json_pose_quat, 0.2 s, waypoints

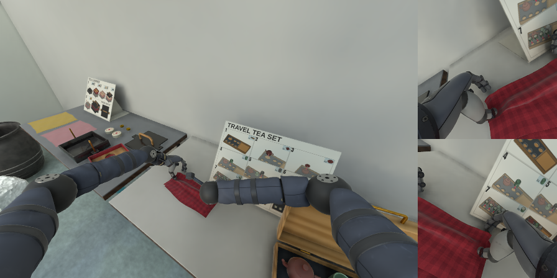R 563 -1 19, 11 13 -98, 85 -53 3, 47, tips 15 16 124, 24 77 126, 7 78 125, -10 41 63, -22 39 59. L 680 186 20, -7 -16 -98, -85 52 -3, 47, tips 15 -16 124, 24 -77 126, 6 -78 126, -10 -40 65, -22 -39 57. Base. Camera 138 5 638, 81 4 -59, 5 -100 0
{"right": {"position": [0.563, -0.001, 0.019], "rotation": [0.030, -0.870, -0.485, -0.083], "gripper": 0.047, "thumb": [0.015, 0.016, 0.124], "index": [0.024, 0.077, 0.126], "middle": [0.007, 0.078, 0.125], "ring": [-0.010, 0.041, 0.063], "little": [-0.022, 0.039, 0.059]}, "left": {"position": [0.680, 0.186, 0.020], "rotation": [0.070, 0.485, -0.870, 0.055], "gripper": 0.047, "thumb": [0.015, -0.016, 0.124], "index": [0.024, -0.077, 0.126], "middle": [0.006, -0.078, 0.126], "ring": [-0.010, -0.040, 0.065], "little": [-0.022, -0.039, 0.057]}, "base": [0.000, 0.000, 0.000]}

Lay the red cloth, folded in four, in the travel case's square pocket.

{"right": {"gripper": 0.046, "thumb": [0.015, 0.017, 0.124], "index": [0.024, 0.078, 0.126], "middle": [0.006, 0.077, 0.125], "ring": [-0.010, 0.041, 0.066], "little": [-0.021, 0.039, 0.059]}, "left": {"gripper": 0.046, "index": [0.023, -0.078, 0.125], "middle": [0.006, -0.077, 0.126], "little": [-0.021, -0.039, 0.060]}}
